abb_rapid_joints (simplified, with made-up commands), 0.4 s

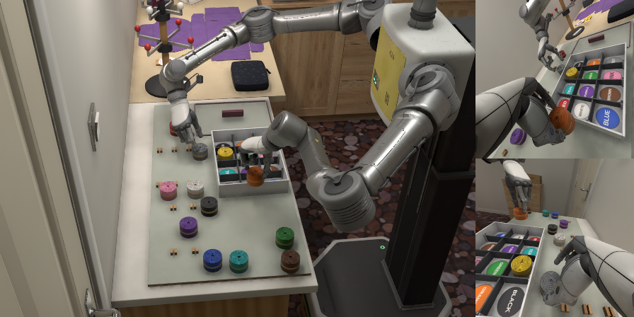R joints 68 40 -72 60 128 -70 -48, 665 -154 76, -43 11 -90, 24 97 0, 40, tips 12 12 134, 16 89 135, 7 47 80, -11 43 71. L joints 59 57 -83 135 30 -60 63, 507 80 131, 0 0 -100, -76 65 0, 30, tips 13 -18 134, 16 -79 135, 7 -48 68, -11 -47 60. Torso joints 780. Base. Camera 698 1384 1217, -8 -78 -62, -99 10 0
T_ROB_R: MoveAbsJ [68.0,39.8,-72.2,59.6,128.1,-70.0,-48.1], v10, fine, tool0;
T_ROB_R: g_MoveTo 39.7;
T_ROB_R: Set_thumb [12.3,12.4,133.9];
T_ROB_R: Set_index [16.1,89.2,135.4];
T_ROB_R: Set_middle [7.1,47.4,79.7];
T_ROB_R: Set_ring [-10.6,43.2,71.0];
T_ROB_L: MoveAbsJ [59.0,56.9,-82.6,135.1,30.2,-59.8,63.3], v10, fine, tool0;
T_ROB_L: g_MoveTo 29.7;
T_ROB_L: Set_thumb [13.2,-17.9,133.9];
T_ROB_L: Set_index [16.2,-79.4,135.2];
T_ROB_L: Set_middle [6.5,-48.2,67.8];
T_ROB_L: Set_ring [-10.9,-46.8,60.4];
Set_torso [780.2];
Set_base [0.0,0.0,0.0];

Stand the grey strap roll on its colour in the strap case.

T_ROB_R: MoveAbsJ [68.0,40.0,-72.3,60.1,128.0,-69.7,-47.9], v10, fine, tool0;
T_ROB_R: g_MoveTo 39.8;
T_ROB_R: Set_thumb [11.9,12.6,133.9];
T_ROB_R: Set_index [16.1,89.9,135.4];
T_ROB_R: Set_middle [7.1,47.4,79.0];
T_ROB_R: Set_ring [-10.7,43.2,71.1];
T_ROB_L: MoveAbsJ [63.1,39.0,-83.2,128.6,28.4,-72.8,73.4], v300, fine, tool0;
T_ROB_L: g_MoveTo 14.7;
T_ROB_L: Set_thumb [14.2,-35.9,130.9];
T_ROB_L: Set_index [18.2,-61.7,131.3];
T_ROB_L: Set_middle [6.5,-48.0,68.1];
T_ROB_L: Set_ring [-10.9,-46.3,60.3];
Set_base [0.1,0.0,0.0];
